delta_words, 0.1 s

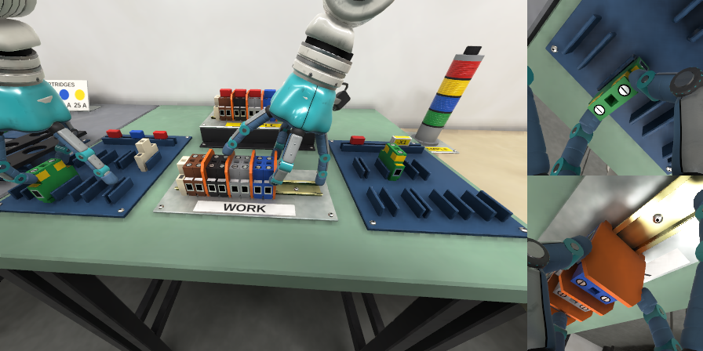R 19 160 248, -32 95 3, -8 1 -100, 51, tips 0 -32 122, 75 0 122, 0 32 122, -75 0 122. L -322 156 238, -30 95 1, 7 1 100, 33, tips 0 23 122, 90 0 114, 0 -24 122, -92 0 112. Base. Head 7 36. Camera 207, 0 59 81, 100 0 0

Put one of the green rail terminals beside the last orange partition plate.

R right 1 up 5 tipaway 0 close 15t500527488i500500500m500461480r500500500 L up 18 away 1 close 15t500468477i496500503m500543463r505500504 B500500500
